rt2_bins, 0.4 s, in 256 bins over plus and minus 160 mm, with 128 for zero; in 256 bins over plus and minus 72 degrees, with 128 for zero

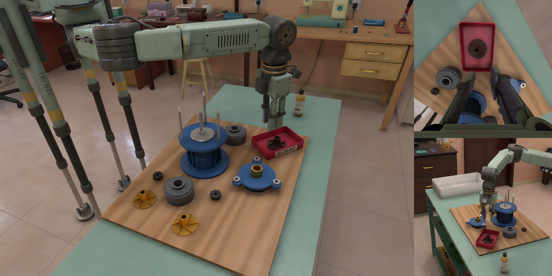R 771 199 135, 1 0 -100, 91 -42 1, 31. Base. Camera 1096 -421 572, -56 59 -58, 76 65 -6

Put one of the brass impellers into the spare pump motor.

0 124 46 144 128 128 141 189 128 128 128
